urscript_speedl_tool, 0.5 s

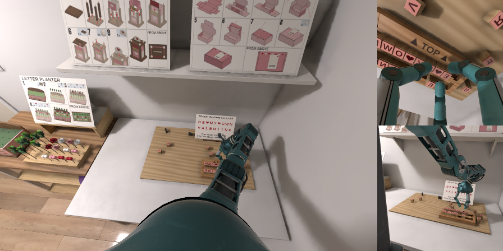R 217 760 381, 3 99 -13, 100 -4 -7, 32, tips 0 -24 152, 20 11 152, -22 13 153. Base. Camera 844, 0 76 65, 100 0 0

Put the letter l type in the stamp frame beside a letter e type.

speedl(in_tool([0.108, -0.046, -0.011, -0.31, 0.41, -1.78]), a=5)
rq_move(200)
set_thumb([0.000, 0.000, 0.000])
set_index([0.000, 0.000, 0.000])
set_middle([0.000, 0.000, 0.000])
set_base([0.000, 0.000, 0.000])
